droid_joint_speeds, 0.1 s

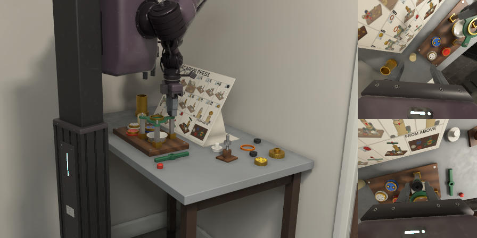R joints 120 -6 -136 121 -35 5 -131, 309 -15 135, 0 0 -100, -38 -93 0, 38. L joints 117 51 -119 126 -74 9 95, 387 200 241, 0 0 -100, -92 -38 0, 70. Torso joints 755. Base. Camera -944 -1235 630, 70 66 -29, 69 -72 2

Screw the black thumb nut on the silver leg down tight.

[0.00, 0.00, 0.00, 0.00, 0.00, 0.00, 0.00, 1.00, 0.00, 0.00, 0.00, 0.00, 0.00, 0.00, 0.00, 0.37, 0.000, 0.000, 0.000, 0.00]
